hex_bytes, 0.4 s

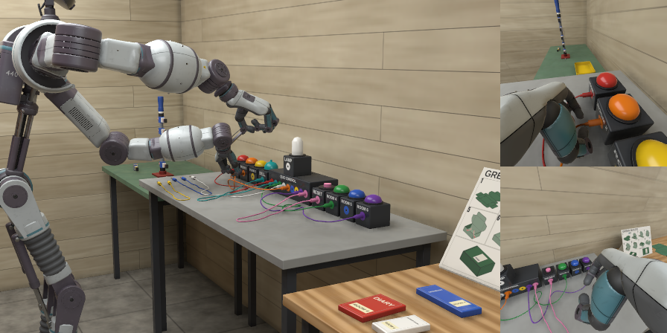R 26 248 2018, 11 88 46, 97 0 -22, 9, tips 24 37 133, 26 79 135, 9 54 93. L -69 523 2736, 43 88 19, 54 -9 -84, 10, tips 24 -36 133, 26 -80 135, 9 -54 93. Base. Camera 553, 0 17 98, 100 1 0

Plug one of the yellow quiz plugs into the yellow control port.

800800800800800800EC98008008008008008008008008007417EF5D483180781CEB0800800800800800800800800800800800800
